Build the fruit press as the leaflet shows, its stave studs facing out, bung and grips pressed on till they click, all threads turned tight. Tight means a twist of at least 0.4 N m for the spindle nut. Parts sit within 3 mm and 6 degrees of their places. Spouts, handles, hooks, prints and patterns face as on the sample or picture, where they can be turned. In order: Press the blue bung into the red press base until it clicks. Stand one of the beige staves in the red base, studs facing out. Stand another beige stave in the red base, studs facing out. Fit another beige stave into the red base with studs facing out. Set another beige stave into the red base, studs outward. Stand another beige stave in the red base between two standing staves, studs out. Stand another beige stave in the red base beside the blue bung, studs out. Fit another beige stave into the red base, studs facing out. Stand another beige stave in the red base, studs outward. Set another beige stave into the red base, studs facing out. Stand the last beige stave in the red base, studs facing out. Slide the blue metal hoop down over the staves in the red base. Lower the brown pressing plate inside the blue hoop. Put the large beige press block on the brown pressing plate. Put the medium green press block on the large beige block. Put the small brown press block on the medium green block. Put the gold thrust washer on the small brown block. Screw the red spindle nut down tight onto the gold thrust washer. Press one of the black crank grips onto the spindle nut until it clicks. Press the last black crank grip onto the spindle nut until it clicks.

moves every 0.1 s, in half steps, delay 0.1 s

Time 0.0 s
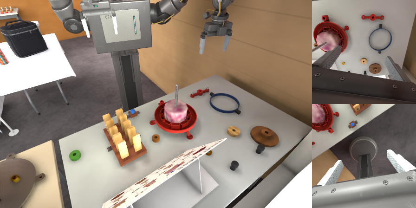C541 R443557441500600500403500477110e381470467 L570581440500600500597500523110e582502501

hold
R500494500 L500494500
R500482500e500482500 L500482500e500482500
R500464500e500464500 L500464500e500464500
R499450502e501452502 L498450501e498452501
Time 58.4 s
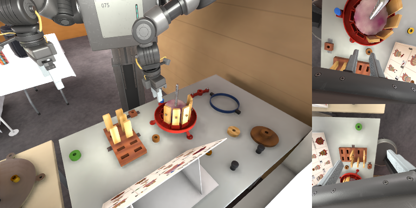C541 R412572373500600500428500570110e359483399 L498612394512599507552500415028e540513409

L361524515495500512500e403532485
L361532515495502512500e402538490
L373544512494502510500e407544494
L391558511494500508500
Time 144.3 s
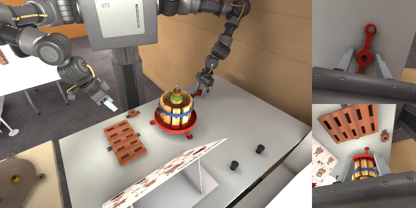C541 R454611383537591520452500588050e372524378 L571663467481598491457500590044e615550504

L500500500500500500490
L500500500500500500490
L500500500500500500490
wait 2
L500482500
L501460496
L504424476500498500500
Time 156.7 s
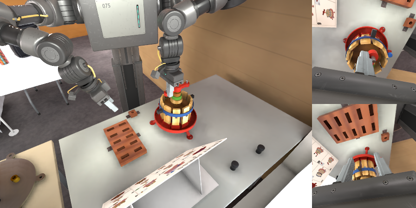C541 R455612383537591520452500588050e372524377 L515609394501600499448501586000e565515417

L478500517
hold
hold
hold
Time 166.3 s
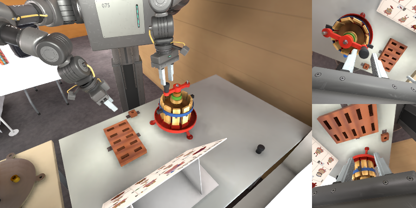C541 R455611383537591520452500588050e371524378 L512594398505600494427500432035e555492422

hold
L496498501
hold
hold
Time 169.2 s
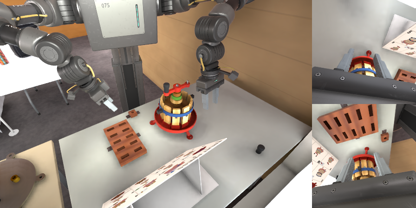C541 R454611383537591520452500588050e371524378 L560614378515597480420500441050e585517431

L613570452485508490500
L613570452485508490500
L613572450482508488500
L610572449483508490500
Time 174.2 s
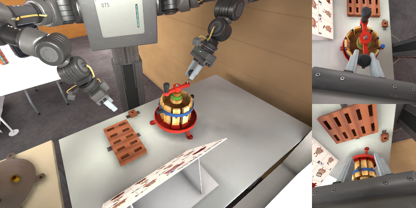C541 R454611383537591520452500588050e372524377 L536596411449585485472500596026e610520469

hold
hold
hold
hold
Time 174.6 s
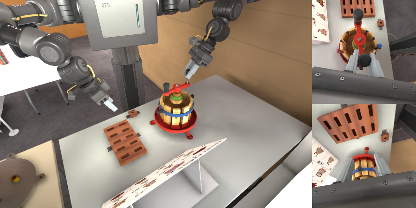C541 R455611383537591520452500588050e372524377 L534596413448585487477500597026e610520468

L500510500
L500520500
L500526500
L500524500
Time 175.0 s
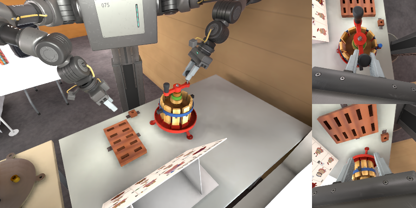C541 R454611383537591520452500588050e372524377 L534598413448585488477500597026e610521467

L500524500e498504494
L500522500
hold
hold
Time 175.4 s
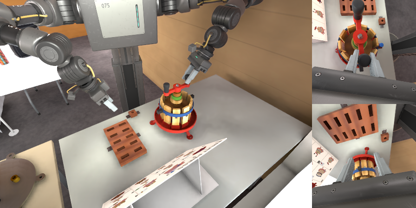C541 R454611383537591520452500588050e372524378 L534603413448585487477500597026e610523466

hold
L502504499500502500510
L502504499500502500509
hold
L499504498
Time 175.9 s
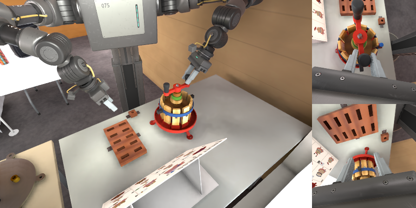C541 R454611383537591520452500588050e372524378 L534603413448585488477500597035e610523466

L500498500
L498484501
L499466502501500498500
L502452501503500489500
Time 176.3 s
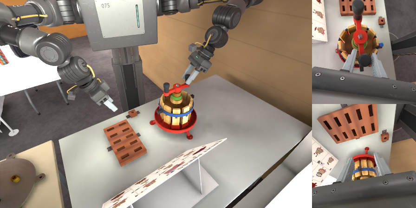C541 R455611383537591520452500588050e372524378 L534601413448585488478500597035e610523466

L504450501505500474500
L507470502513500449500
L509490502518500429500e397392375
L510498499515500434500
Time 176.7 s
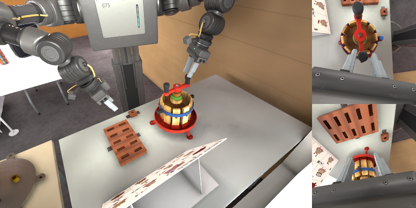C541 R455611384537591520452500588050e372524378 L536594414470595494477500597035e604512459

L508500500509500450465
L507500502505500474500
hold
hold
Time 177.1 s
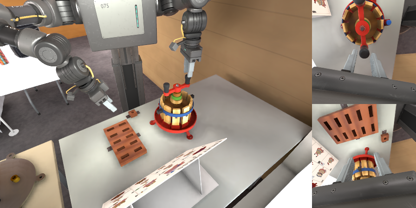C541 R454612383537591520452500588050e371524378 L537594413499600500477500597033e587498441

hold
hold
hold
L498508501
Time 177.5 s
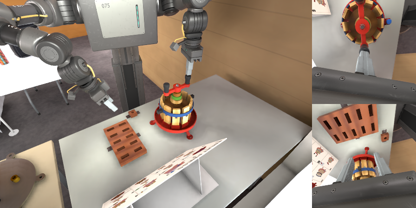C541 R454611383537591520452500588050e372524378 L537594414500600500477500597000e586498441

L501516502
L502520501
L502522499
L502528499
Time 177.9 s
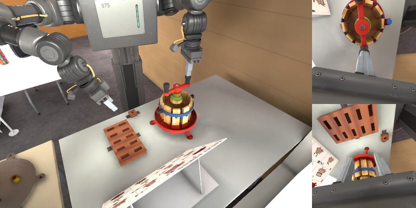C541 R454611384537591520452500588050e371524378 L537595414500600499477501597000e586499440

L502534499502500499500
L502534499
hold
hold
L502516499
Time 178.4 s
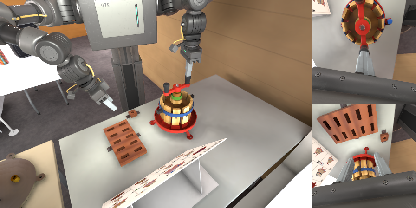C541 R454611384537591520452500588050e372524377 L537596414500600499477501597000e586500440

L502500501502500501540
L501484502
L503468503
L511446509e507460533
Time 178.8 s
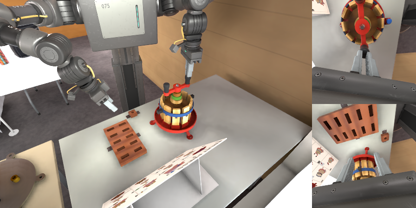C541 R454612383537591520452500588050e371524378 L538595414500600501477499597010e586499440

L524432518
L545440529
L560460537
L557482534
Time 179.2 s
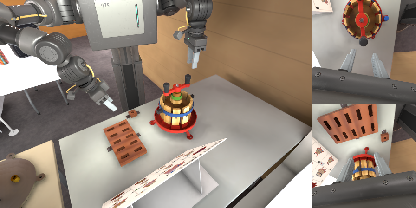C541 R454611383537591520452500588050e371524378 L542583417500600500477500597040e590492450

L540494524
L518500512
hold
hold
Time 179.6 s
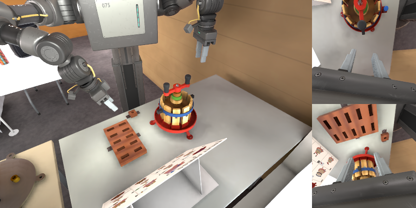C541 R455611383537591520452500588050e372524378 L551581422499600500477500597040e596493460

hold
L502500499
hold
hold
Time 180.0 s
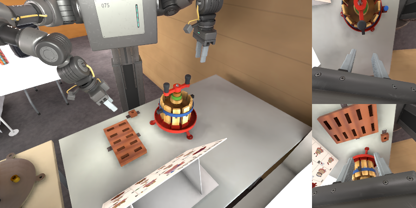C541 R454611383537591520452500588050e372524378 L551581422500600500477500597040e596493460

hold
hold
hold
hold
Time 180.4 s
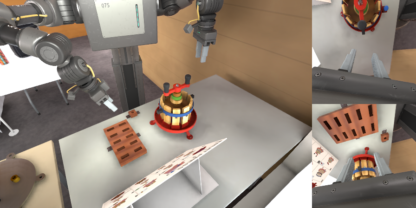C541 R454611383537591520452500588050e372524378 L551581422500600500477500597040e596493460

hold
hold
hold
hold
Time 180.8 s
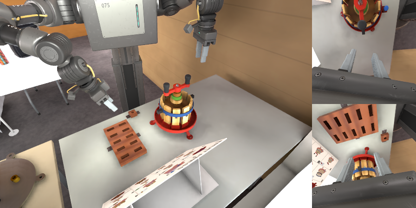C541 R454611383537591520452500588050e372524378 L551581422500600500477500597040e596493460

hold
hold
hold
hold
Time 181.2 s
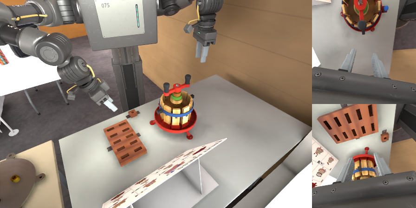C541 R454611383537591520452500588050e372524378 L551581422500600500477500597040e596493460

done
